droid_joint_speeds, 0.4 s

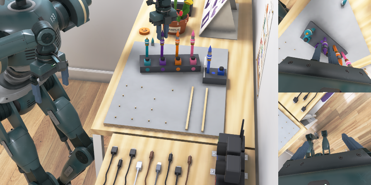R joints 128 50 -101 114 -60 97 -116, 368 -195 1089, 0 0 -100, 0 -100 0, 110. L joints 32 107 -36 109 -77 83 164, 317 506 954, -1 0 -100, 41 91 -1, 23. Torso joints 344. Base. Camera 1330 -985 1967, -49 64 -59, 80 60 -1

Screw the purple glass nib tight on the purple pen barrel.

[0.00, 0.00, 0.00, 0.00, 0.00, 0.00, 0.00, 0.00, 0.00, 0.01, -0.01, 0.00, 0.00, -0.01, 0.02, 0.89, 0.000, 0.000, 0.000, 0.000]
